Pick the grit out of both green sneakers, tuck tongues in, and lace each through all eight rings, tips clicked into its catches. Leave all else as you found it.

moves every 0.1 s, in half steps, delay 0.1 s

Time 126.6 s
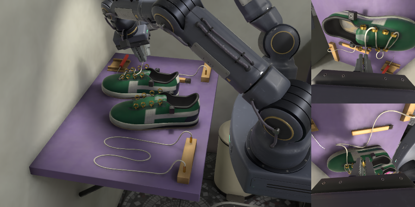C532 R488636539518588457594472482005e545549544 L487636532532590530406528518002e510566450

hold
hold
hold
hold
L502498498500500500511
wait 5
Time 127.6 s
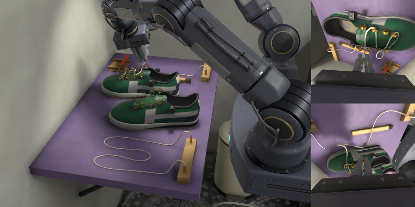C532 R488636539518588457594472482005e545549544 L487636532532590530406528518013e510566450

L505494490498502500500
L508490473494502500500
L519486461486504503500
L537488453478506506500
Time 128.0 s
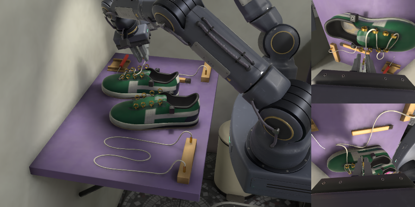C532 R488636539518588457594472482005e545549544 L487635530532590528406528518013e511565450

R502500500 L539500461478508504500
R504502500 L524520476486504503500
R510506495496502500500 L499530492494502500500
R517510491492502501500e502500504 L478526502
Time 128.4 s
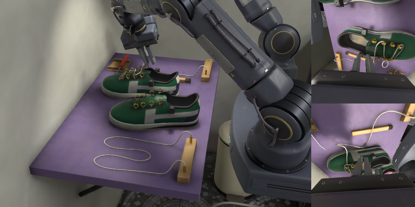C532 R488636540518588457594472482005e545549544 L493636523530594515406528518013e514560449

R519514491490502501500e502500504 L472514504
R515518491492502503500 L482506501
R509514491
hold
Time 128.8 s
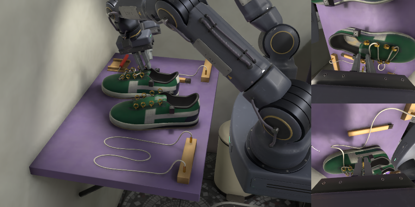C532 R491639538516586451594472482005e546549545 L489640524531594514406528518013e512564452

R502500498500500500500
hold
hold
R501502492
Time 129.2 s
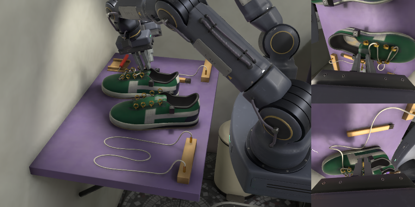C532 R492640538516586451594472482005e546549545 L489640524531594514406528518013e512564452

R501506488 L502498500
R501504482498500500500 L502498502
R501502480492502501500 L502498502498500502500
R498500478486504503500 L502498502496500502500
